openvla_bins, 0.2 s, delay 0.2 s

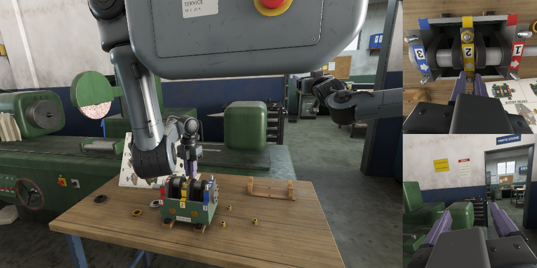R 414 -222 826, 10 -46 88, 98 -11 -17, 80. L -43 165 882, 5 96 27, -87 -10 49, 18. Base. Camera 1370, -5 -96 -28

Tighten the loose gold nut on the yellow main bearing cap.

128 128 128 128 128 128 217 128 128 128 128 128 128 89 128 128 128
